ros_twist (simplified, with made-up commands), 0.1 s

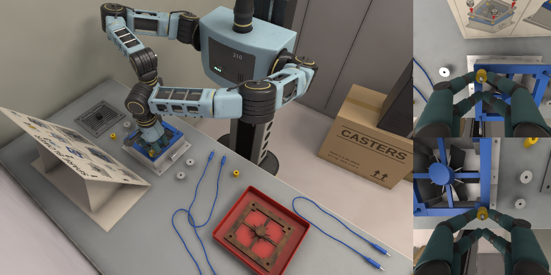R 376 -144 89, 0 0 -100, 1 -100 0, 12, tips 19 -13 130, 19 15 131, -19 6 128, -19 -5 128. L 497 -24 89, 0 0 -100, 1 -100 0, 12, tips 18 13 130, 19 -15 131, -19 -5 127, -19 7 127. Base. Camera 786 460 806, -47 -41 -78, -63 78 -3

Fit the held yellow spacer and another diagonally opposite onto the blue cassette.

right_twist: {linear: {x: 0.003, y: -0.002, z: -0.006}, angular: {x: 0.00, y: 0.00, z: 0.00}}
right_gripper: {position: 0.000}
right_thumb: {thumb_x: 0.000, thumb_y: 0.000, thumb_z: 0.000}
right_index: {index_x: 0.000, index_y: 0.000, index_z: 0.000}
right_middle: {middle_x: 0.000, middle_y: 0.000, middle_z: 0.000}
right_ring: {ring_x: 0.000, ring_y: 0.000, ring_z: 0.000}
left_twist: {linear: {x: 0.001, y: 0.004, z: -0.003}, angular: {x: 0.00, y: 0.00, z: 0.00}}
left_gripper: {position: 0.000}
left_thumb: {thumb_x: 0.000, thumb_y: 0.000, thumb_z: 0.000}
left_index: {index_x: 0.000, index_y: 0.000, index_z: 0.000}
left_middle: {middle_x: 0.000, middle_y: 0.000, middle_z: 0.000}
left_ring: {ring_x: 0.000, ring_y: 0.000, ring_z: 0.000}
cmd_vel: {linear: {x: 0.000, y: 0.000}, angular: {z: 0.00}}
